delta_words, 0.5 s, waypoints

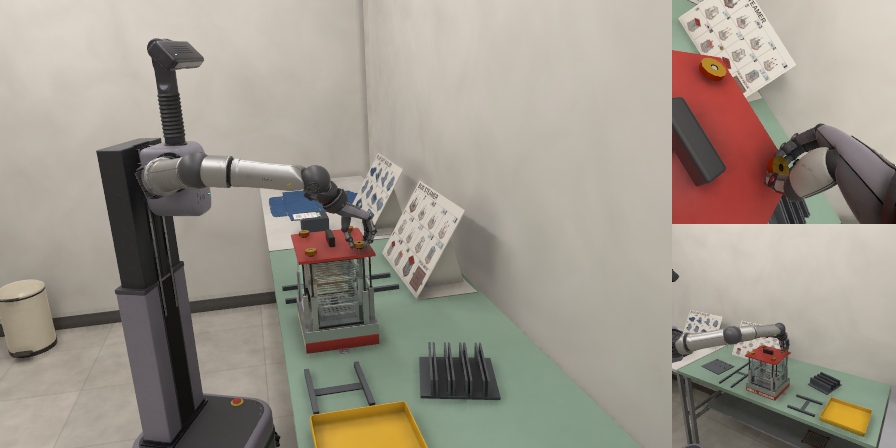R 28 453 1309, 3 100 -2, 94 -2 33, 19, tips 11 24 104, 17 55 105, 3 56 105, -10 49 102. Base. Camera 1503, -2 29 96, 100 6 0

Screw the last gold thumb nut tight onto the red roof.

R right 2 down 4 away 1 tipaway 1 cw 39 close 15t503524491i500484494m501488495r500500500 B500500500
